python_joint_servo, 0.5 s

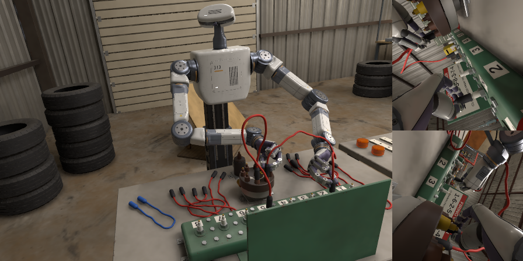R joints 46 14 -86 92 -41 -81 15, 602 -21 159, 76 -63 -14, 65 75 12, 11, tips 14 34 124, 24 59 126, 8 60 125, -10 43 56, -22 41 51. L joints 45 35 -64 72 9 8 -32, 731 152 127, 97 -1 -23, -1 100 -7, 11, tips 13 -33 124, 23 -59 126, 5 -60 126, -10 -43 56, -22 -42 51. Torso joints 820. Base. Camera 1391 -435 674, -91 18 -37, 23 97 -9
right.servo_j([0.801, 0.239, -1.496, 1.598, -0.724, -1.418, 0.268])
right.gripper.move(0.011)
right.move_thumb(0.014, 0.034, 0.124)
right.move_index(0.024, 0.059, 0.126)
right.move_middle(0.008, 0.060, 0.125)
right.move_ring(-0.010, 0.043, 0.056)
right.move_little(-0.022, 0.041, 0.051)
left.servo_j([0.778, 0.620, -1.110, 1.257, 0.156, 0.133, -0.550])
left.gripper.move(0.011)
left.move_thumb(0.013, -0.033, 0.124)
left.move_index(0.023, -0.059, 0.126)
left.move_middle(0.005, -0.060, 0.126)
left.move_ring(-0.010, -0.043, 0.056)
left.move_little(-0.022, -0.042, 0.051)
torso.move(0.820)
base.move(0.000, 0.000, 0.000)

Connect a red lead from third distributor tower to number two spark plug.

right.servo_j([0.791, 0.234, -1.495, 1.554, -0.700, -1.396, 0.278])
right.gripper.move(0.000)
right.move_thumb(0.021, 0.079, 0.098)
right.move_index(0.019, 0.035, 0.115)
right.move_middle(0.005, 0.039, 0.114)
right.move_ring(-0.011, 0.043, 0.056)
right.move_little(-0.021, 0.041, 0.051)
left.servo_j([0.791, 0.599, -1.145, 1.184, 0.156, 0.145, -0.536])
left.gripper.move(0.000)
left.move_thumb(0.022, -0.076, 0.099)
left.move_index(0.019, -0.033, 0.113)
left.move_middle(0.005, -0.037, 0.113)
left.move_little(-0.021, -0.041, 0.052)
torso.move(0.818)
